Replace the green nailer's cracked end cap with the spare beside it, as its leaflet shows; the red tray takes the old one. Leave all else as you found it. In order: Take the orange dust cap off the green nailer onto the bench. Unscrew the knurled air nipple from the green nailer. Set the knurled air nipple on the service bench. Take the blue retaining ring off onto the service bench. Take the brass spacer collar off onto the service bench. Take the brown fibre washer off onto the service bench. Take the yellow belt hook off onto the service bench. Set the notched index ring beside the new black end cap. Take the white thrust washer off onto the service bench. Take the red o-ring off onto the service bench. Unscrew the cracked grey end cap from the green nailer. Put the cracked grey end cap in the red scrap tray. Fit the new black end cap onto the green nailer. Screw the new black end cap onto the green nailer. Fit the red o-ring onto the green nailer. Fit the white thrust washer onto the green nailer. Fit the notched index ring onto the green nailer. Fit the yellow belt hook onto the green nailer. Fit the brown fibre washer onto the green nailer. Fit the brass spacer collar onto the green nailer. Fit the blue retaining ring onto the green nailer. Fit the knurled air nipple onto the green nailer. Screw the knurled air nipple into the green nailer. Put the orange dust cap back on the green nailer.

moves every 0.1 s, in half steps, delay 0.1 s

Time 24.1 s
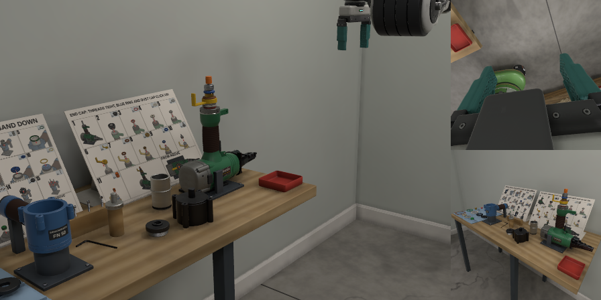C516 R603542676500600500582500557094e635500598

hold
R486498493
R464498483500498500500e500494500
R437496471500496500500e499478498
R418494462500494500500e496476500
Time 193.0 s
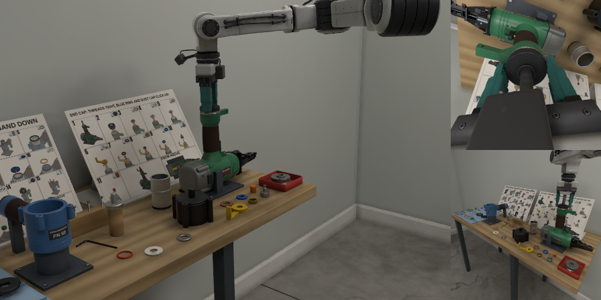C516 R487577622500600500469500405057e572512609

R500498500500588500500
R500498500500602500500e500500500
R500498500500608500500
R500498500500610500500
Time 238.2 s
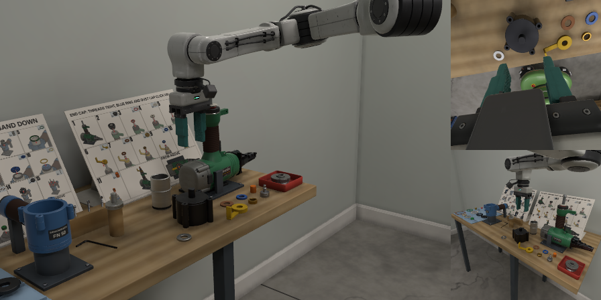C516 R476591563500600500567500574050e552523602

R486572419e453546466
R485574419e454544464
R486576423e456548460
R488582433e465554459
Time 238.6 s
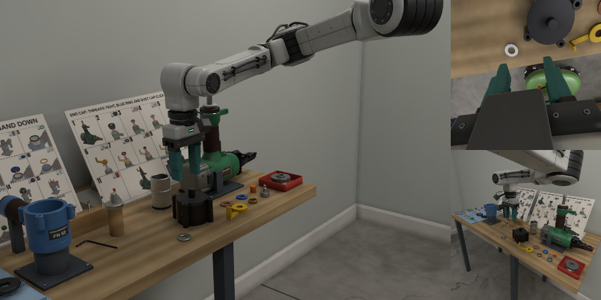C516 R473607545500600500567500575050e542533594

R491588449e474554461
R494582466
R497566484
R500540496
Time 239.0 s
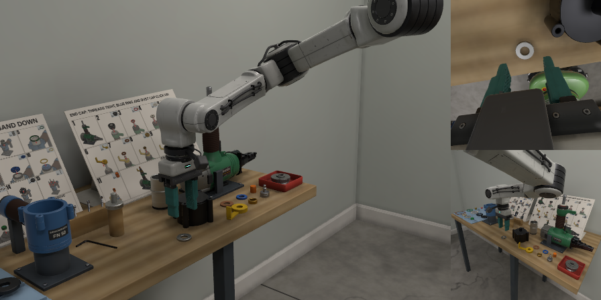C516 R471624537500600500567500575050e538543586

R502516499
R500502500
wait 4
R501498502
hold
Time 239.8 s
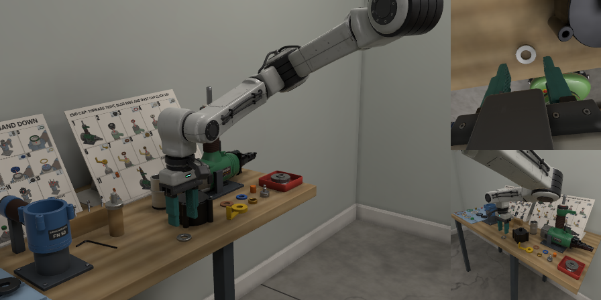C516 R471626537500600500567500575050e539545586

hold
hold
R500518500
R498536501
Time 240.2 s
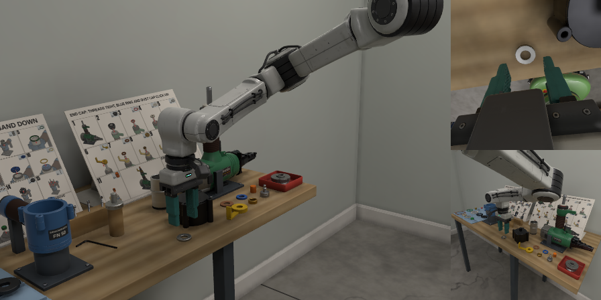C516 R471629538500600500567500574050e539546586

R499544498e496518486
R501540497e497514488
R500530500
R500520500
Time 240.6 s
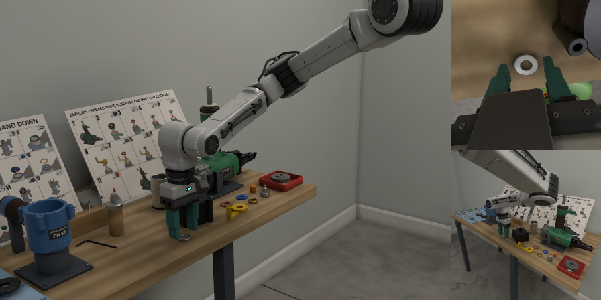C516 R471636538500600500567500575050e538549583

R502512499
R500506500
hold
hold
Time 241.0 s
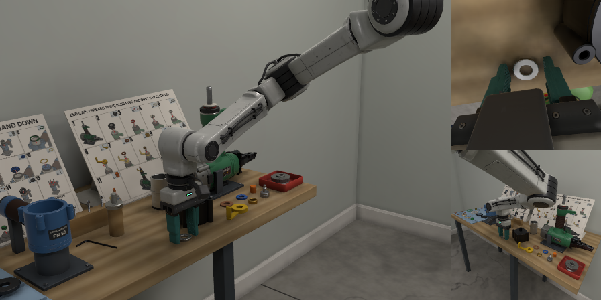C516 R471638538500600500567500575050e539550583

R502498499500500500460
R502498499500500500460
R500500500500500500460
hold
R500500500500500500460
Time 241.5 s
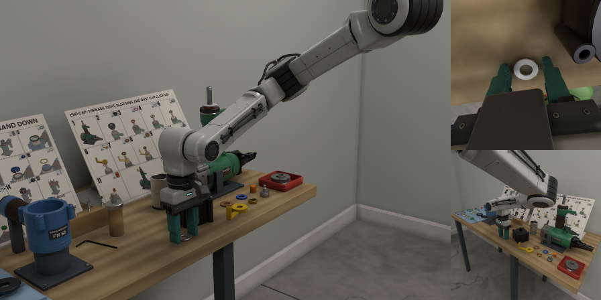C516 R471638538500600500567500575038e539550583

R500498500500500500466
R500494500
R500472500
R500446500
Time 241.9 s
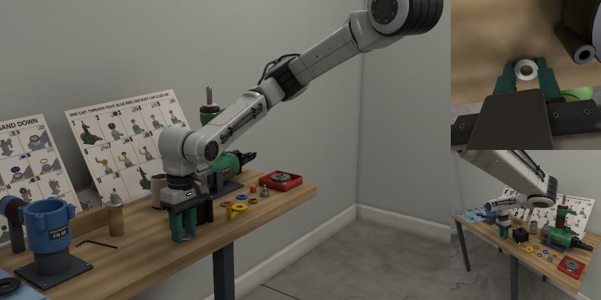C516 R471637537500600500567500575034e539549583

R501416502e498456525
R503398507e498444531
R504390518e504440533
R506392528e511438535
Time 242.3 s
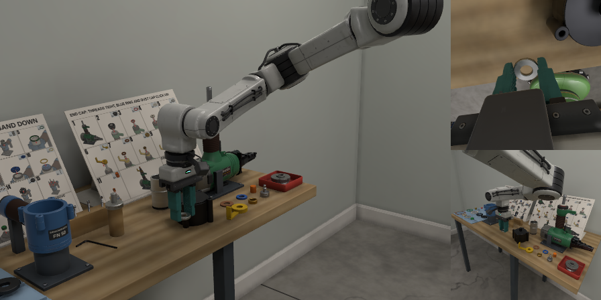C516 R472618539499600500567500575034e539539590

R508396542e520438537
R511402554e529442537
R512412567e536444537
R514418577e541448534
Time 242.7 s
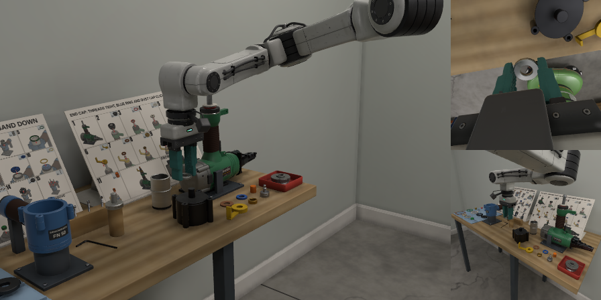C516 R473596549499600500567500575034e545526598

R516422582e545446533
R517424584
R516426582
R514428583
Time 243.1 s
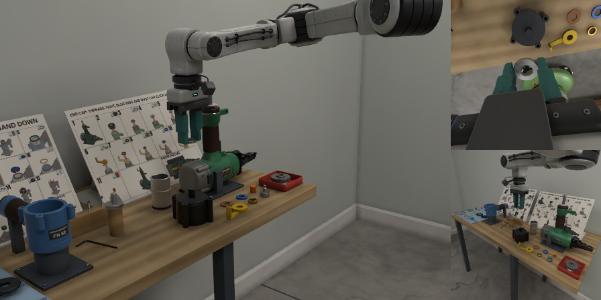C516 R477580566500600500567500575034e556515604

R515428585
R516428587
R518436590e539458514
R518446597
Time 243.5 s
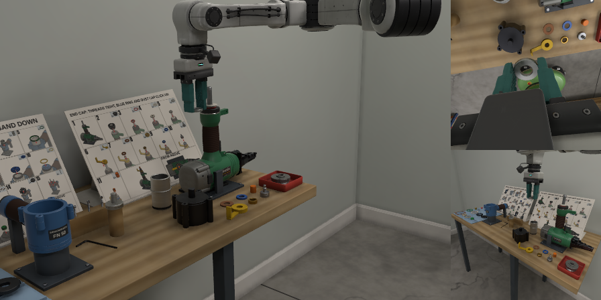C516 R480565584500600500567500575034e564507607

R521458602
R520468605
R520482605e526484504
R518494601
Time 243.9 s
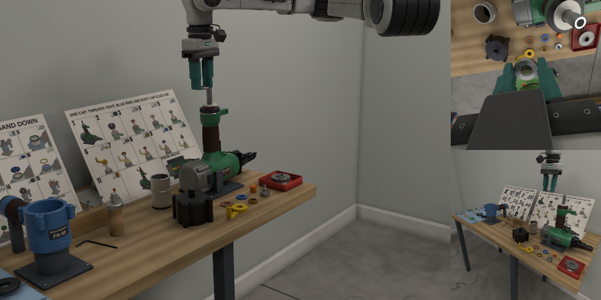C516 R484557607500600499567500575034e571503609

R515502581
R511504556
R506504528
R502502510
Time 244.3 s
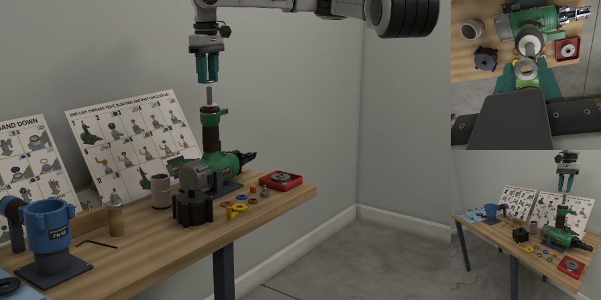C516 R487557622500600500567500574034e572503609

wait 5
R499500498
hold
hold
hold
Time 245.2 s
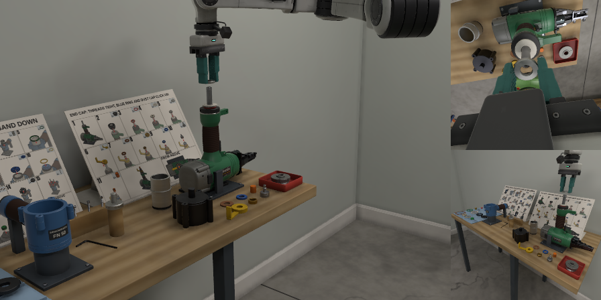C516 R487557622500600500567500575034e572503609

R501508497
R501518497
R500522500
R501522502
R500528500
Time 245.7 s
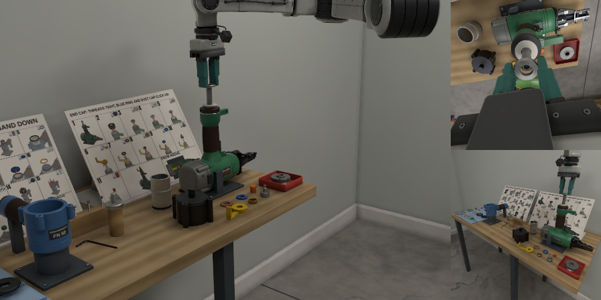C516 R487561622500600500567500575034e572506609

R500536500
R500540500e502518499
R500540500e502514499
R499532498
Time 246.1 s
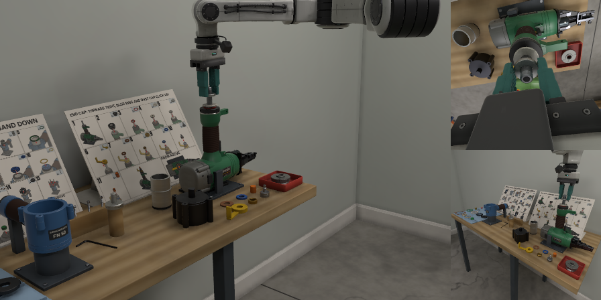C516 R487569622500600500567500575034e572510609

R501522497
R502508499
hold
hold
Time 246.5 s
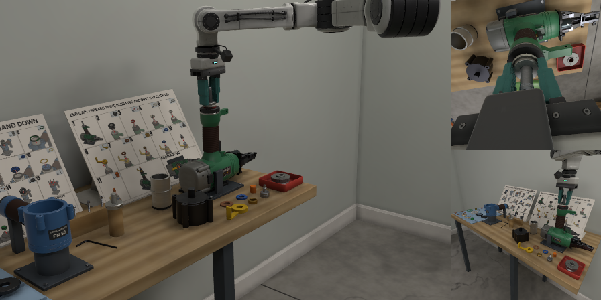C516 R487573622500600500567500575034e572512609

R500500500500500500516
hold
hold
hold
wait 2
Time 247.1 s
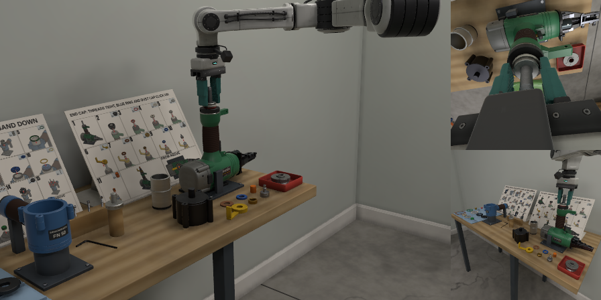C516 R487573622500600500567500575049e572512609

R499494498
R499474498
R502448499
R503428497
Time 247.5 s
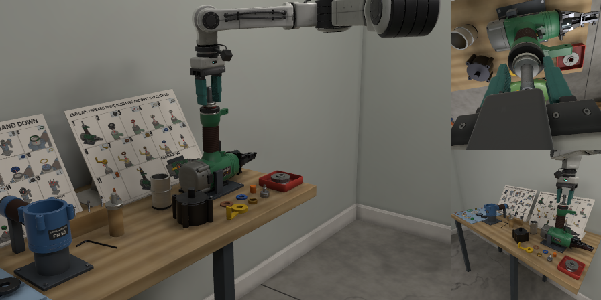C516 R487569622500600500567500575050e572509609

R506424489
R513442470e516462502
R523470448499500498508
R532502429
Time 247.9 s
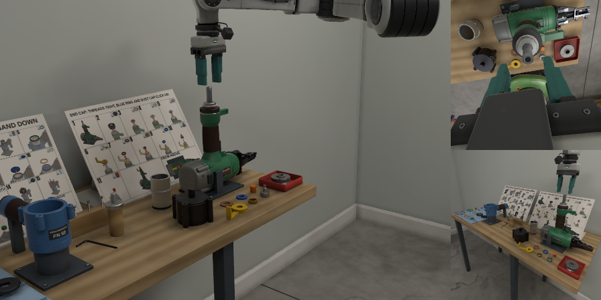C516 R490556616500600500567500574050e576502610

R538526418
R537552420e535528505
R531572430
R525586441
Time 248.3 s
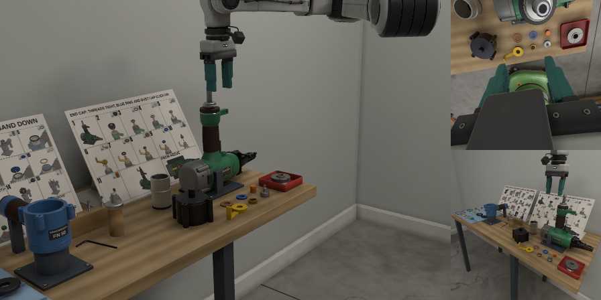C516 R497566600500600500567499575058e582508610

R523592448
R521596454e511554495
R520598456
R518596457
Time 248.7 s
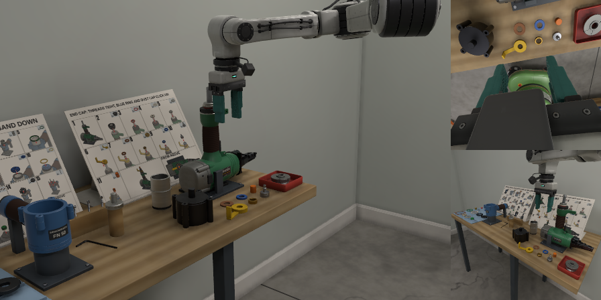C516 R501583590500600500567500575058e585520609

R520596456
R519598459e507560486
R518598462e506558484
R513598470e503558481
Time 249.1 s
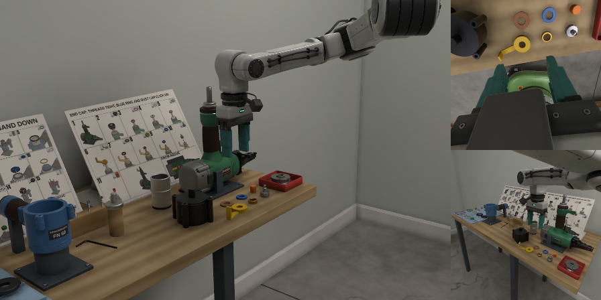C516 R505605582501600500567500575058e586534606

R510594478e502556480
R506576489e499544483
R502552495e500528489
R501526497
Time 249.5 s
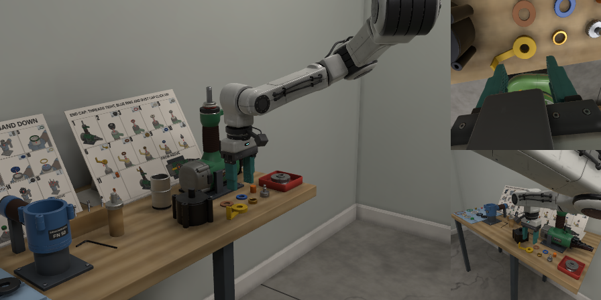C516 R507623578501600500567500575058e586543603

R500508500
hold
hold
R496518502
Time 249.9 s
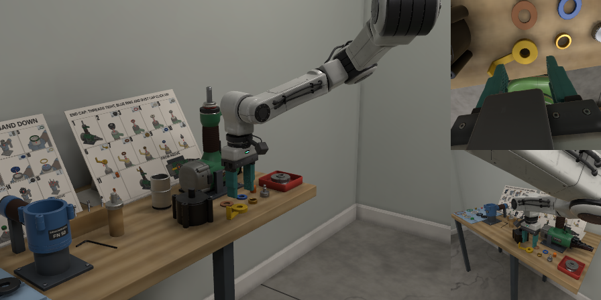C516 R507625577500600500567500575058e586544602

R492536506
R493544505
R498540501
R499532498
